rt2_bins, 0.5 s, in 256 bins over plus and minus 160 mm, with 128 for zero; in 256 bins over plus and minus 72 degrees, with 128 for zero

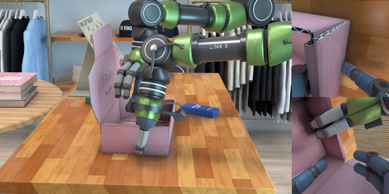R 467 75 122, 25 70 -67, 20 64 74, 41, tips 0 -29 146, 12 29 147, -12 28 146. L 431 137 20, 19 -31 -93, 6 95 -31, 4, tips 0 8 144, 12 -12 145, -12 -14 145. Base. Camera 370 1125 422, 4 -96 -27, -100 -5 0

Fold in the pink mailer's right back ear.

0 100 25 119 101 133 144 170 128 128 128 128 128 128 128 128 128 128 128 128 128 128 128 255 128 128 128 128 128 128 128 128 128 128 128 128
